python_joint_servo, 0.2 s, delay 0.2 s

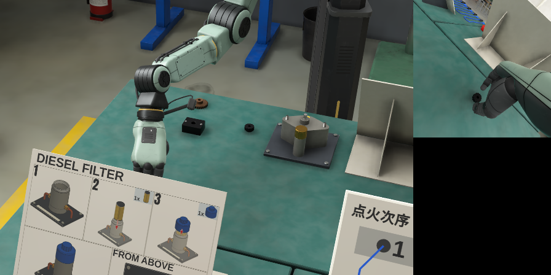R joints -56 37 56 21 -62 -35, 414 636 40, 0 0 -100, 6 100 0, 24, tips 20 26 149, 20 86 150, 8 53 90, -13 48 79. Torso joints 727. Base. Camera 312 1957 1099, -1 -82 -57, -100 0 2
arm.servo_j([-0.975, 0.647, 0.975, 0.361, -1.076, -0.618])
arm.gripper.move(0.024)
arm.move_thumb(0.020, 0.026, 0.149)
arm.move_index(0.020, 0.086, 0.150)
arm.move_middle(0.008, 0.053, 0.090)
arm.move_ring(-0.013, 0.048, 0.079)
torso.move(0.727)
base.move(0.000, 0.000, 0.000)

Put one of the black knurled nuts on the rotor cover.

arm.servo_j([-0.978, 0.648, 0.953, 0.363, -1.052, -0.626])
arm.move_middle(0.008, 0.053, 0.089)
arm.move_ring(-0.013, 0.049, 0.079)
